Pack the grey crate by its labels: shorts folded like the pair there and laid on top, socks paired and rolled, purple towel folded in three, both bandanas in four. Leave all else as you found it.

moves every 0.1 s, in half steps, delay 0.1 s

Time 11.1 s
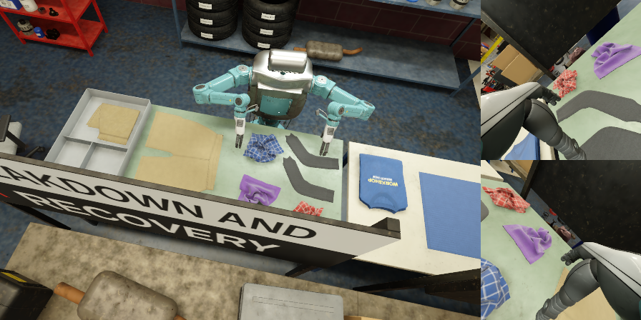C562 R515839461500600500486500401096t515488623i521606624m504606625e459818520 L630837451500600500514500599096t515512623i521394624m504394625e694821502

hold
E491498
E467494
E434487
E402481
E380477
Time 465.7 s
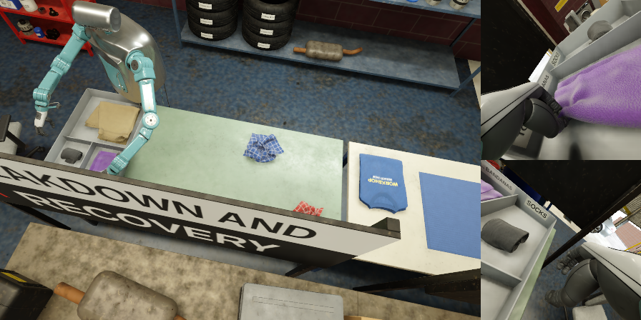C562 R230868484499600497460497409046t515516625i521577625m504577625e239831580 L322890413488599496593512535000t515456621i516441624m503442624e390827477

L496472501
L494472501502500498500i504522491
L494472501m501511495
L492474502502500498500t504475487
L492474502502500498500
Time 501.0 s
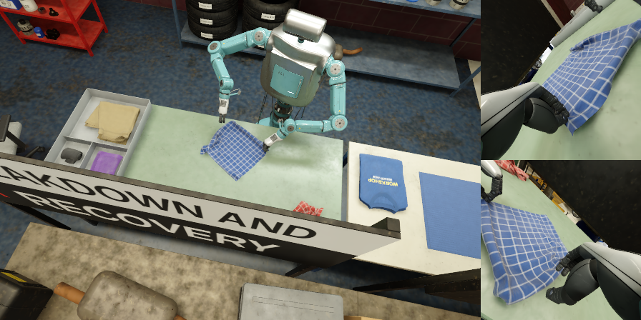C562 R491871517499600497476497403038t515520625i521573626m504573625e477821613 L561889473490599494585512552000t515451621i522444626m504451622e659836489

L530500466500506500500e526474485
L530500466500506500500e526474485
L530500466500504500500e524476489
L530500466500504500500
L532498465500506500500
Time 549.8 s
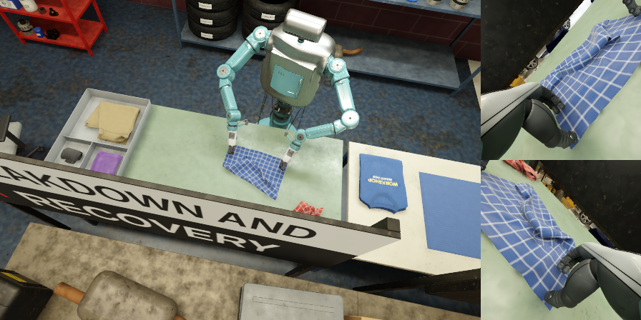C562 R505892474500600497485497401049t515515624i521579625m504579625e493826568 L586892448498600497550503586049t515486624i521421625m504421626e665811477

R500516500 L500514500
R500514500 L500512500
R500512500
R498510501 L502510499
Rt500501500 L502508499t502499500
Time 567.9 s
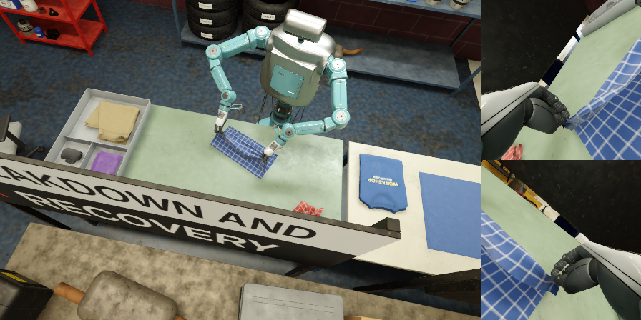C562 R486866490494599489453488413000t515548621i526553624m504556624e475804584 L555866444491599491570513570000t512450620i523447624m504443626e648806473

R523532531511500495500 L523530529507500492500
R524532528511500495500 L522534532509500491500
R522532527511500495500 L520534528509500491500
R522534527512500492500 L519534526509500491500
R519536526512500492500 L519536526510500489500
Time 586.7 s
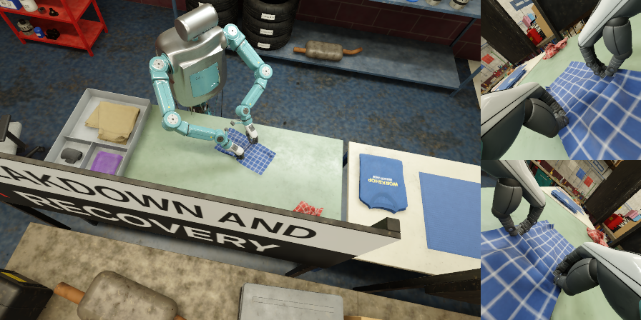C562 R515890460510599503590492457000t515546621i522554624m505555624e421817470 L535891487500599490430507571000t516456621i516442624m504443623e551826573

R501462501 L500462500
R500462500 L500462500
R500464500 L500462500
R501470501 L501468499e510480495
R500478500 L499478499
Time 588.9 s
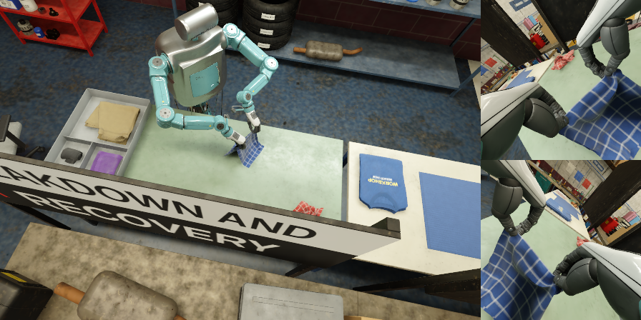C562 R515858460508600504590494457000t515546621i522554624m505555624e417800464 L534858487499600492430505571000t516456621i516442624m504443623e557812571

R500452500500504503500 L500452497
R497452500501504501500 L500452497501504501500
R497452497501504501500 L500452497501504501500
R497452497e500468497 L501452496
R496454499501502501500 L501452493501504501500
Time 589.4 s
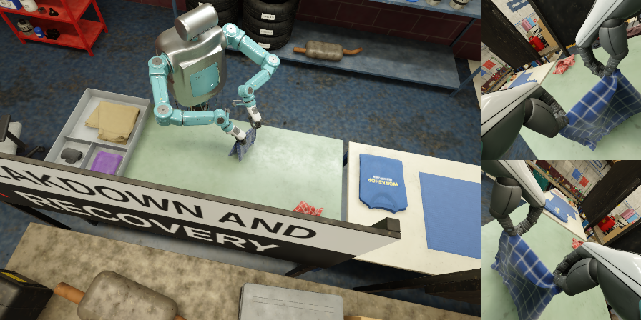C562 R515845459507600505589496454000t515546621i522554624m505555624e417793464 L534845486497600493432504573000t516456621i516442624m504443623e559805570

R496462499500504503500 L501462496
R499472499 L500472497
R500484500 L499486499500502500500
hold
hold
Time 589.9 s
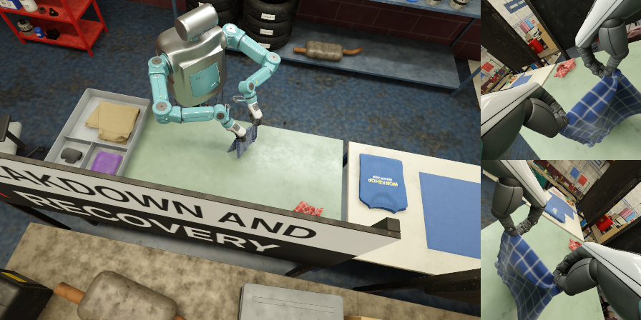C562 R514837459506600504588497452000t515546621i522554624m505555624e417787463 L534837485497600493434503575000t516456621i516442624m504443623e559801569

hold
hold
hold
hold
hold
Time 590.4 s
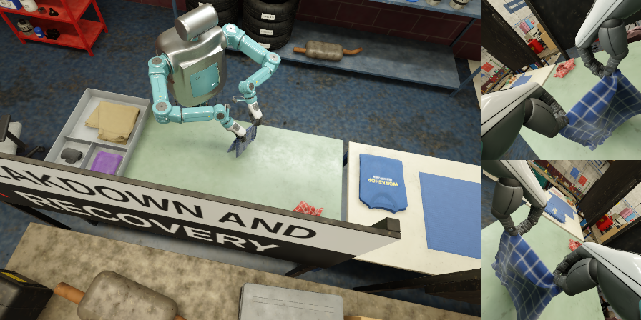C562 R514837459506600504588497452000t515546621i522554624m505555624e417787463 L534837485497600493434503575000t516456621i516442624m504443623e559801569

hold
hold
hold
hold
hold
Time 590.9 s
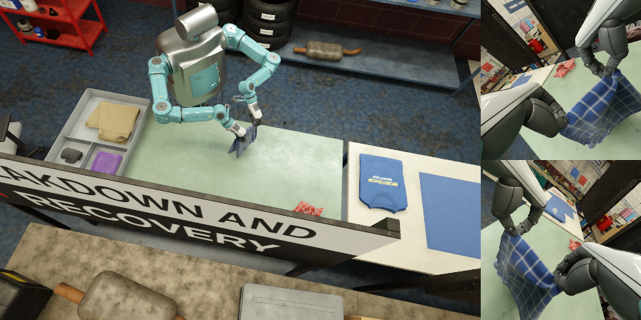C562 R514837459506600504588497452000t515546621i522554624m505555624e417787463 L534837485497600493434503575000t516456621i516442624m504443623e559801569

hold
hold
R497490503500504500500 L500488503500502500500
R495478509500506500500 L502476504500506500500
R491462516501510501500 L502462507500510500500e509474508
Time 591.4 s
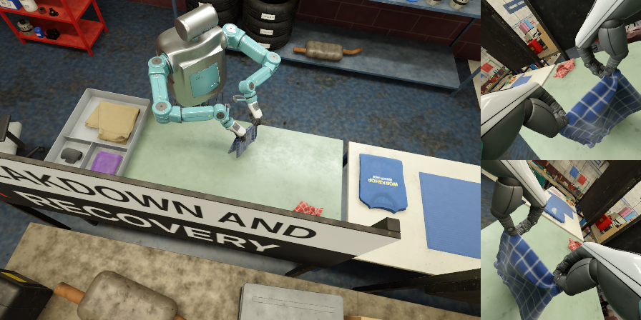C562 R514836460506600504587497451000t515546621i522554624m505555624e417787463 L534836486497600493434503575000t516456621i516442624m504443623e559801569

R490452520501512501500 L500454511501512501500
R488448522501514501500 L500448511501512501500
R488448522501514501500 L499448510501512501500
R488448522501514501500 L499448510501514501500
R488448522501514501500 L500448511501514501500
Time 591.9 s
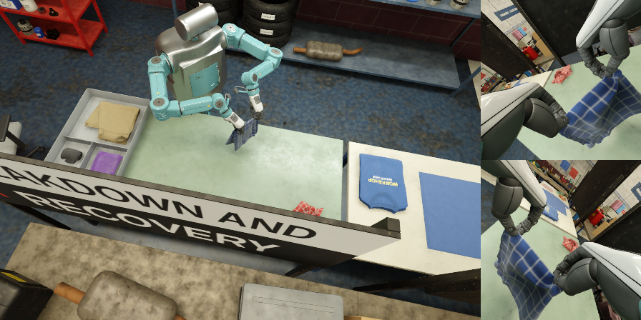C562 R511823465505600505581499441000t515546621i522555625m505555624e416781464 L534823488495600495443502582000t516456621i516442624m504443623e561794571

R490448523501512501500 L502446513501512501500
R490452523501512501500 L500448511501512501500
R491460519501510501500e503468506 L500460508501510501500
R492470512501508501500 L500470506500508500500
R496484507 L500484503
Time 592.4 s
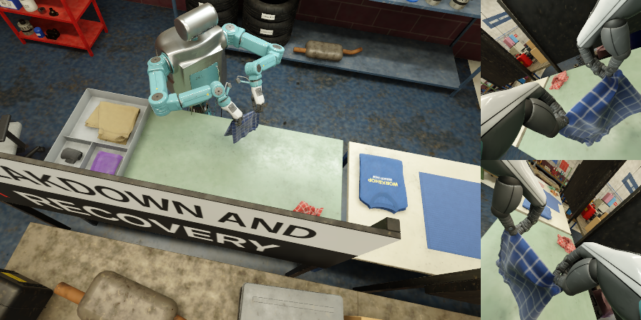C562 R508811470505600506574500433000t515546621i522555625m505555624e416773465 L534811491494600497452500588000t516456621i516442624m504443623e563788573

hold
hold
hold
hold
hold
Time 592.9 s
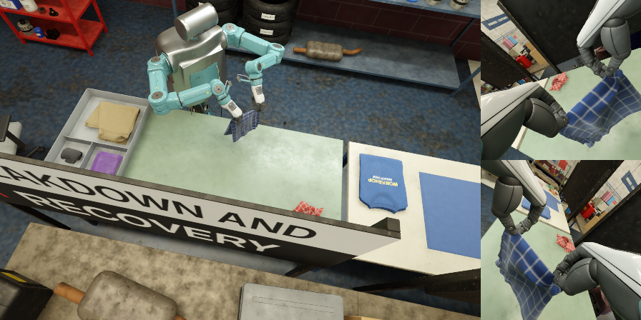C562 R508810471505600506573500432000t515546621i522555625m505555624e417771465 L534810491494600496453500588000t516456621i516442624m504443623e563787573

B499499498
B498493491
R499500499 B495484480
B491475469
B488468459
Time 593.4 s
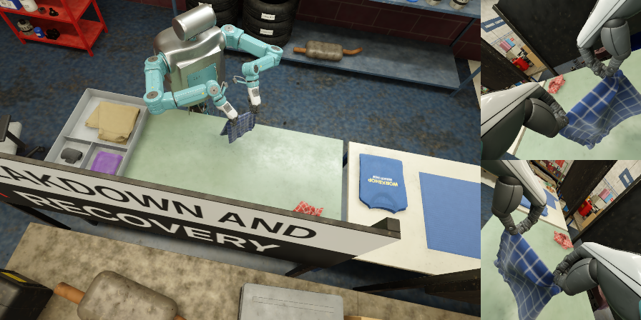C562 R499810467505600506571501429000t516546621i522555625m505555624e410771465 L526810486493600497457500590000t516456621i516442624m504443623e559787568

B485461450
B483455442
B480449436
B478445430
B477443426
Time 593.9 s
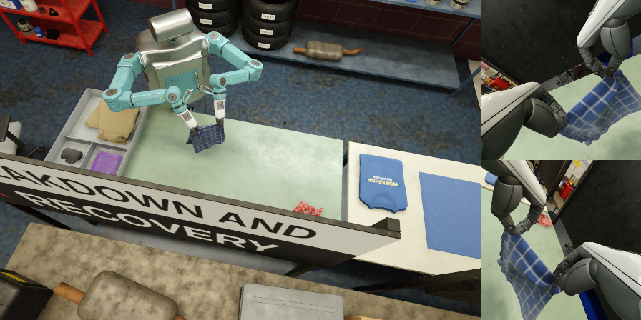C562 R446810451506600505554500416000t516546621i522555625m505555624e363771468 L477810464493600498477500597000t516456621i516442624m504443623e530787539

B476441424
B475440424
Lm500509496 B476441424
B477443426
B478446430
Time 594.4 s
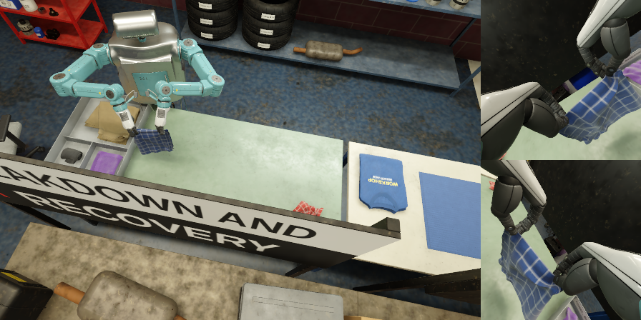C562 R372810449508600502527500404000t516546621i522555625m505554624e298771489 L405810452493600500507500600000t516456621i516442624m504444624e478787509

B480451436
B483456443
R504500500500502502500 Lt504475487 B486462451
B488469460
Li503521491 B491477470
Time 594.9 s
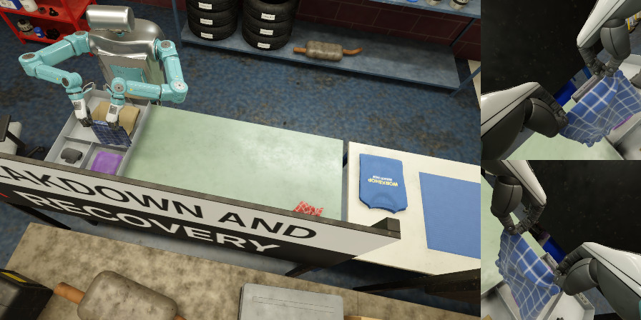C562 R317810462508600501504500400000t516546621i522555625m505554624e252771520 L350810458493600502529500596000t516456621i516442624m504444624e432787496

R504498500 Lm501509496 B495485481
B498493492
Lt501474486m501511495
hold
Li493520491
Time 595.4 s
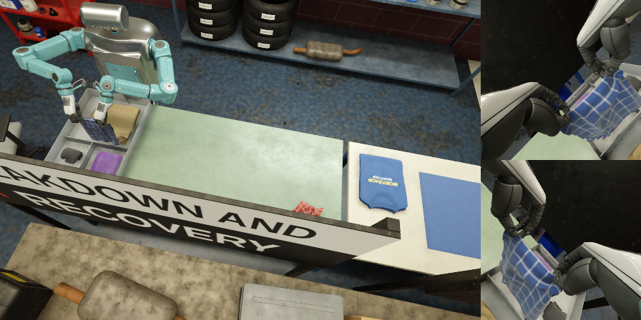C562 R306810466507600500499500400000t516546621i522555625m505554624e241771530 L339810461493600502533500594000t520457622i527443625m505443625e419787495

hold
Lt500473486
Li497522490
hold
Lm500510495
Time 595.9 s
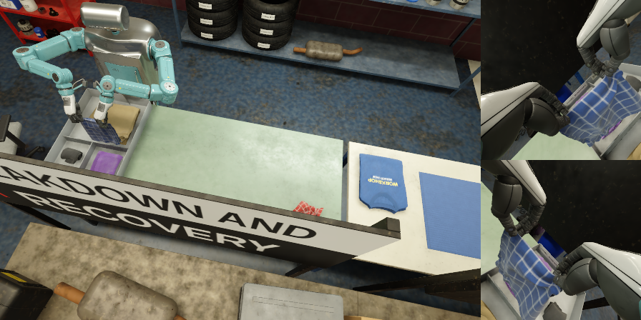C562 R306810466507600500499500400000t516546621i522555625m505554624e241771530 L339810461493600502533500594000t519457622i523443625m505444624e419787495

Lt500472485
Lm500511495
hold
Lt500471485
hold
Li495522489
hold
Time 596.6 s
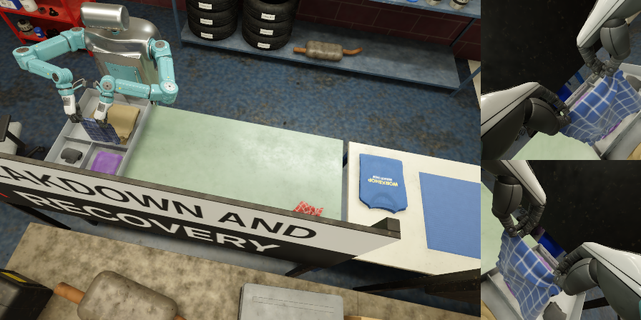C562 R306810466507600500499500400000t516546621i522555625m505554624e241771530 L339810461493600502533500594000t520457623i525443625m505445625e419787495

Lt501471484i496523489m500511494
hold
Li500523489
hold
Lt502469483
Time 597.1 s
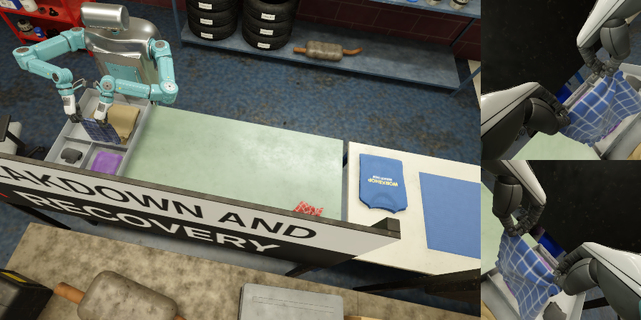C562 R306810467507600500499500400000t516546621i522555625m505554624e241771530 L339810461493600502533500594000t518458623i520444625m505446624e419787495

hold
hold
hold
hold
Lm500509496
hold
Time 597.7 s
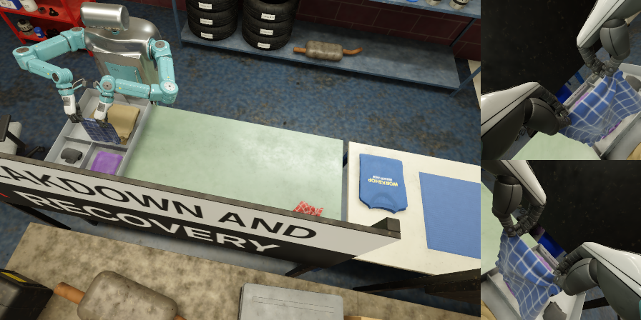C562 R306810467507600500499500400000t516546621i522555625m505554624e241771530 L339810461493600502533500594000t518459624i521446624m505447623e419787495

hold
hold
hold
R500502500 L500502500
R500512500e501540490 L500512500e492532497
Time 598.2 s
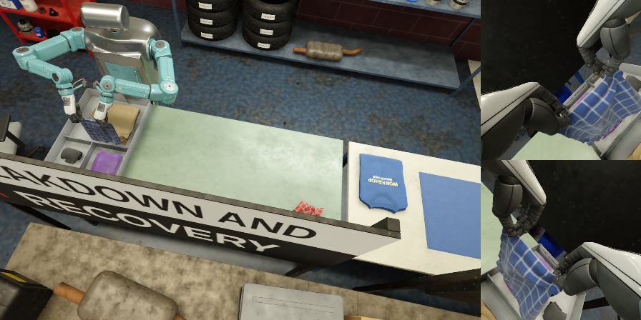C562 R306810466507600500499500400000t516546621i522555625m505554624e241771530 L339810461493600502533500594000t518459624i521446624m504448624e419787495

R500530498e502586480 L500530498e483568491
R500546496e504612476 L500546496e479590490
R500552496e508612477 L500552496e479592490
R500548500e510604479 L500548500e479586492
R500538504e512594479 L500538504e477576490
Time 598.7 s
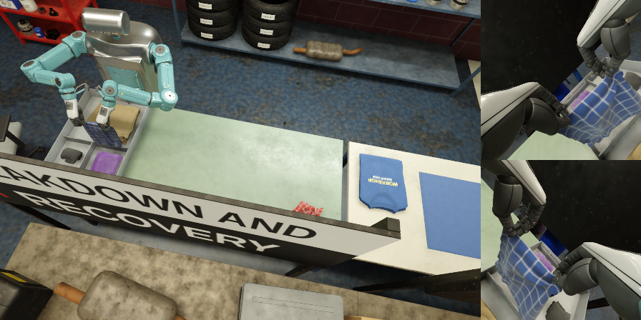C562 R306818466507600500499500400000t516546621i522555625m505554624e242792525 L339818460493600502533500594000t518459624i521446624m504448624e415804493

R500520502e516578481 L500522502e475562490
Re517550487 Le480536496
R500498502 L500498502
hold
hold
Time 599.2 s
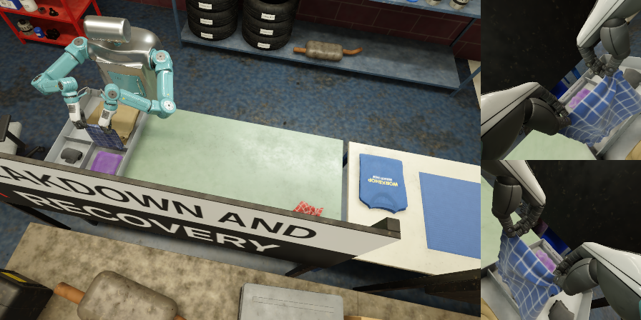C562 R306823466507600500499500400000t516546621i522555625m505554624e245808521 L339823461493600502533500594000t518459624i521446624m504448624e411817492

hold
R500502498
L500500500
hold
R498504496 L498504496
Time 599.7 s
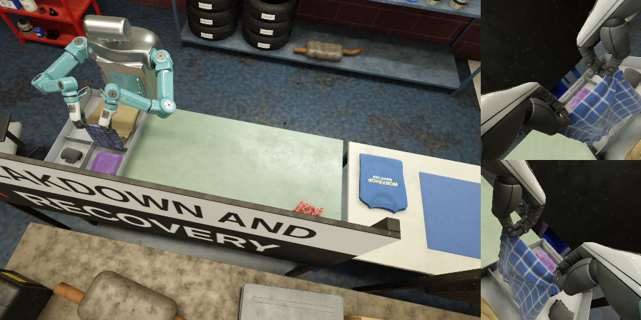C562 R306824467507600500499500400000t516546621i522555625m505554624e245808521 L339824461493600502533500594000t518459624i521446624m504448624e411817492

R495512492 L493512493
R489522487 L489522487
R487532483 L486532481500502500500
R489538483 L486538481
R491542485 L491542485
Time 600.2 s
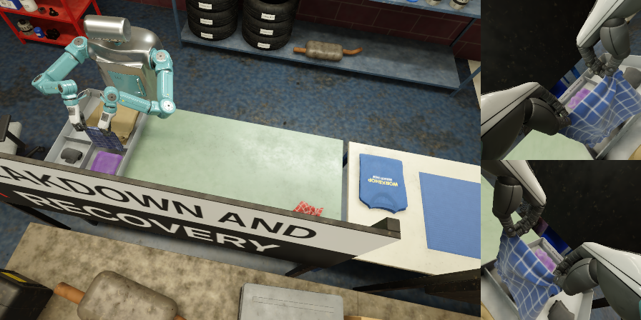C562 R304828464507600500499501400000t516546621i522555625m505554624e244811522 L337828458493600502534500594000t518459624i521446624m504448624e410819492

R495544488 L495544488
R497548492 L497546492
R497546492 L497546490
R497540486498500500500 L497540486
R496532476 L496534478498500500500
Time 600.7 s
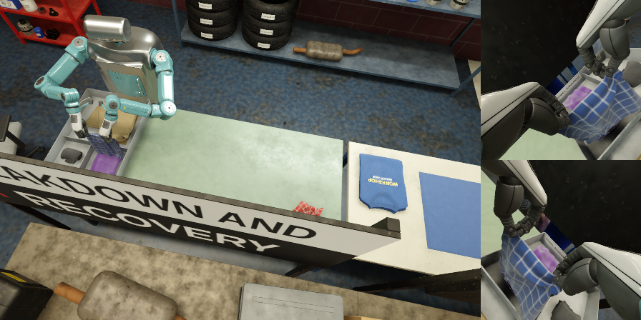C562 R303840461507600500499501400000t516546621i522555625m505554624e243817524 L336839455493600502534500594000t518459624i521446624m504448624e410825494

R493528466498500500500 L495528466
R493526462496500500500 L493526460496500500500
R491528461 L491526461496500502500
R491528463496500500500 L491528463496500502500
R493528464494500500500 L493528464494500502500
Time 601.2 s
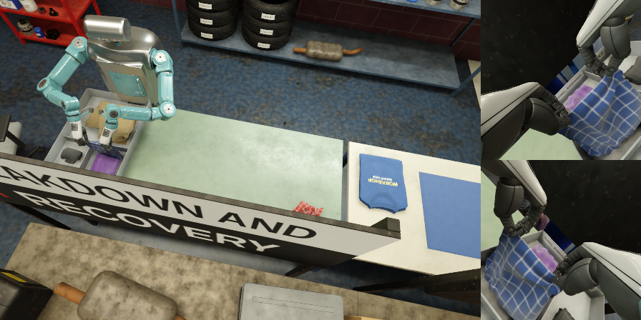C562 R301847452507600498499498400000t516546621i522555625m505554624e245820524 L334847446493600500534502594000t518459624i521446624m504448624e409827495

R493530466494500500500 L493530466
R493532468494500500500 L493532468496500502500
R491532469 L493532466494500502500
R493532468496500498500 L493532466
R493532466494500499500 L493532468496500500500
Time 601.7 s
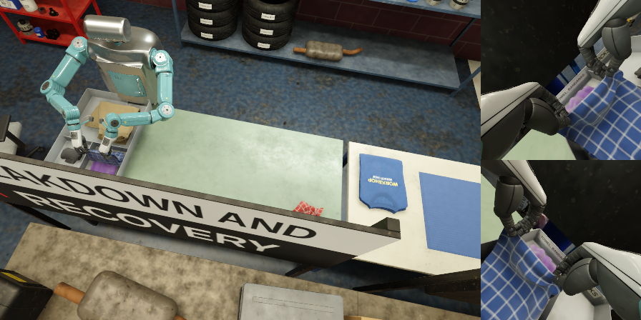C562 R299855443507600494499494400000t516546621i522555625m505554624e248824524 L332855437491600497534506594000t518459624i521446624m504448624e407830496

R493534468 L493532468494500500500
R494534470496500500500 L494532470494500502500
R494534470494500500500e512506495 L494534470496500502500
R492534471 L496536470496500502500
R492534471496502500500 L494536470496500502500
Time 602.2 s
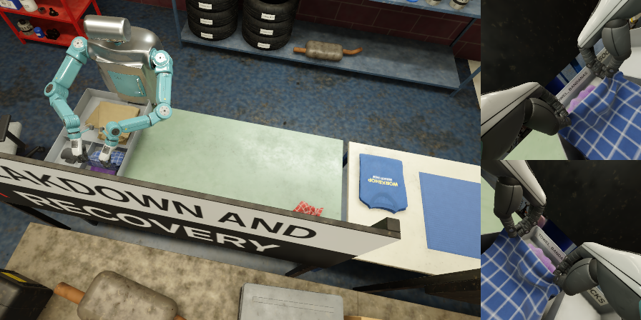C562 R298864435507599490499490400000t516546621i522555625m505554624e251827523 L331864429490599493534510593000t518459624i521446624m504448624e403832496

R494534470496500500500 L494534472496500502500
R494534470494500500500 L494534470496500500500
R494534470 L494534470494500500500
R494536470496500500500 L494534470
R494534470496500500500 L494534470496500502500
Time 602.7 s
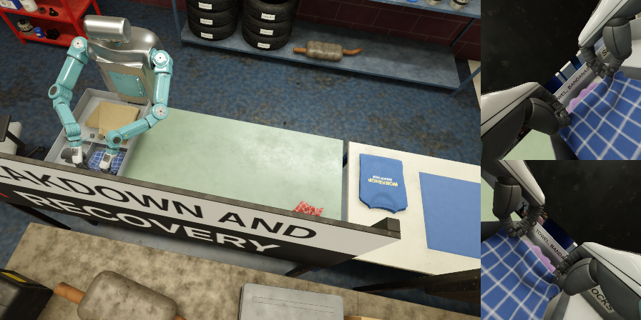C562 R296873427507599487499487401000t516546621i522555625m505554624e257829521 L329873421489599490534513593000t518459624i521446624m504448624e397833497

R494534470496500500500 L494534470496500502500
R493534468496500498500 L493534468
R493534468496500498500 L491532469496500500500
R494528470496500500500 L492528471
R496520476 L496524478
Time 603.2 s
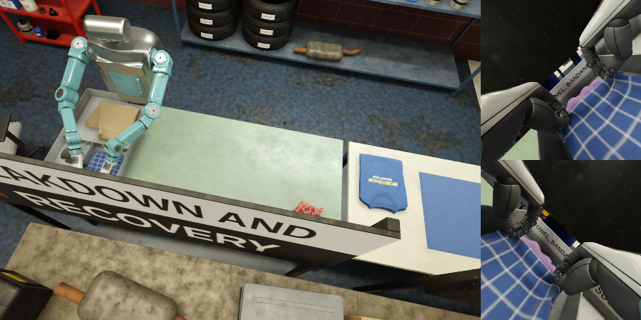C562 R294883419507598484499484401000t516546621i522555625m505554624e266830518 L327882413488598487534516593000t518459624i521446624m504448624e387832497

R497512486 L499512486
R500506494 L501506494
hold
hold
hold
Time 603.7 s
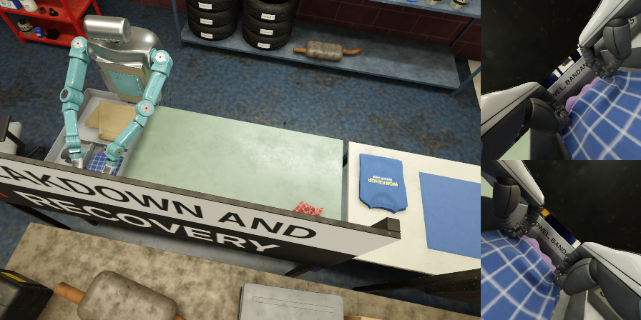C562 R294886415507598483499483401000t516546621i522555625m505554624e273829516 L326885409488598487534517592000t518459624i521446624m504448623e379828498

hold
R498500500500502500500t503522488i498481491m500492496 L500500498t502470484i499519491m501507496
R498498500t501510496i498490496m500497499 L500500498500498502500t500483493i499510496m501502499
Rt500491502i500503500m500505501 L498498498t498503499i500496500m500493501e502492496
R500500498t500489503i501504500m500505501 L500500498500500500500t498505501i501496501m500494502e500490496
R500500498t500481503i500509500m500511501 Lt497511500i502490501m500489501e496490498
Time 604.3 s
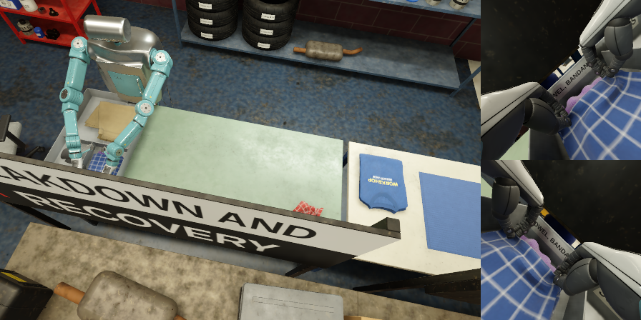C562 R293885415507598483499483401000t515545621i521556625m504555624e273829517 L326885409487598487533517593000t517460624i520445624m504446624e379827498

R500498498t500490502i500505501m500504501 L498498498t498508501i501495501m500495501
R500496498t500491501i500507501m500506501 L500496498t499509500i500492500m500493500
R500494498t500498500i500502500m500502500 L498494498t500502500i500498500m500498500
R500492496t500493500i500507500m500507500 L500492498t500506500i500493500m500494500
R498488496 L500488498t500505500m500495500
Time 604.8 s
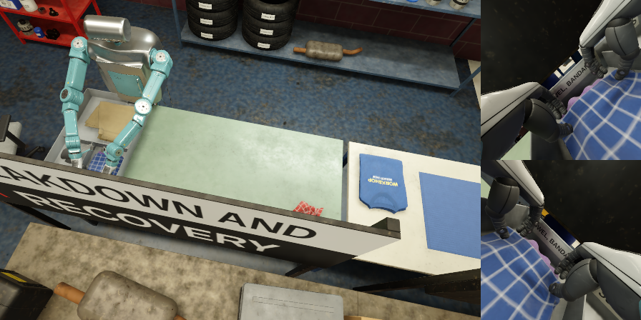C562 R293885415507598483499483401021t515529624i521565626m504565626e274828516 L326885409487598487534517593021t515471624i521435625m504435625e377825498

R500484498 L502484498t500505500
R500480500t500498500 L500480498m500498500
R500476502 L500476500e525490490
R500472504 L500472502
R500472506 L503472508
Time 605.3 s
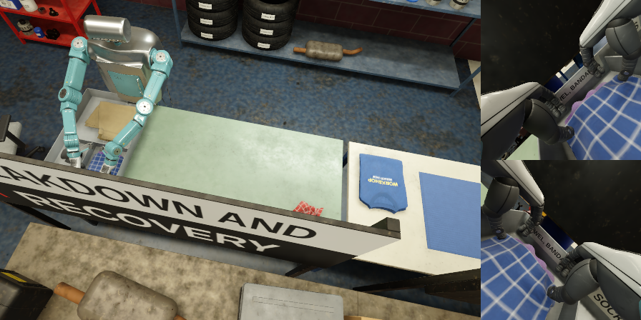C562 R293880414507598483499483401032t515523624i521570626m504570626e271827516 L326880408488598486534517593031t515476624i521430625m504430625e381824496

R501474508 L501472508
R500482504 L502482506
L500494502
hold
hold
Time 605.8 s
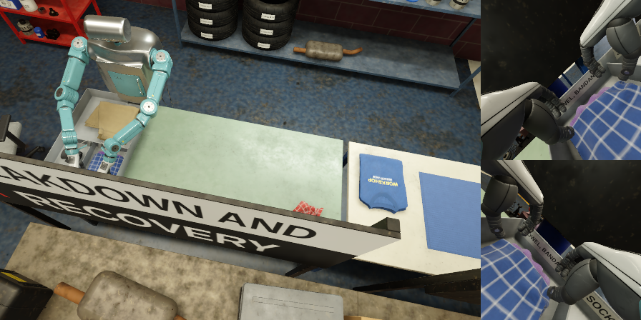C562 R293875416507598483498483401032t515523624i521570626m504570626e267826517 L327875409488598486534517593031t515476624i521430625m504430625e387823494

hold
R499480512t500499500m500501500 L507482509t500501500i500499500m500499500
R494460527502500502500t500498500i500502500m500502500e453490510 L516462521502500498500t500502500i500498500m500498500
R489446541504500504500 L529446534504500496500i500498500m500498500
R486446551506500503500t500498500i500502500m500502500 L540442543504500496500t500502500i500498500m500498500
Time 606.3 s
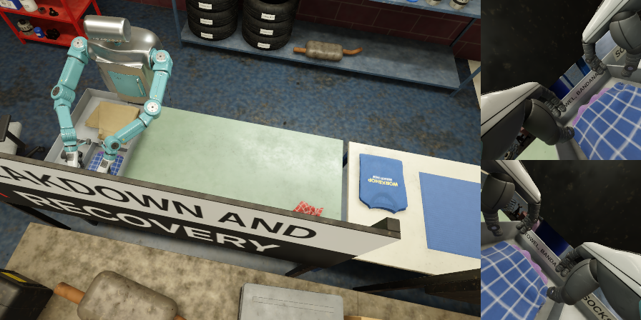C562 R292869419506599484499484401034t515522624i521571626m504571626e262825518 L329870412488599487534516593033t515477624i521429625m504429625e392822493

R484460553506500501500 L554456544504500496500e588486495
R482478550504500502500t500498500i500501500 L562474541504500496500t500502500i500499500m500499500
R482490548504500502500 L571486538i500499500m500499500
R482492544504500502500i500501500m500501500 L579488536502500498500i500499500m500499500
R483494542i500501500 L589488533504500496500m500499500
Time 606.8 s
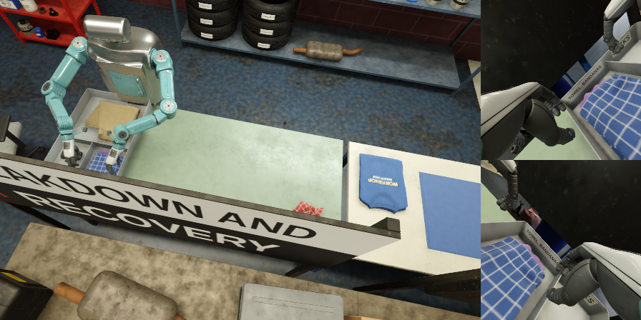C562 R288862432504599487499487401038t515520624i521573626m504573626e248825524 L344861423492599489534513593037t515480624i521427625m504427625e414820493

R481496542504500502500t500499500i500502500m500502500 L593490530t501502500i500499500m500499500
R479496542i500501500 L597494530504500498500m500499500e589488533
R481494540502500502500t500498500i500501500 L601494532i500498500m500498500e587484537
R481496542502500502500 L601494532502500496500m500499500
R481498542504500504500i500501500m500501500 L601494532502500496500t500501500m500499500
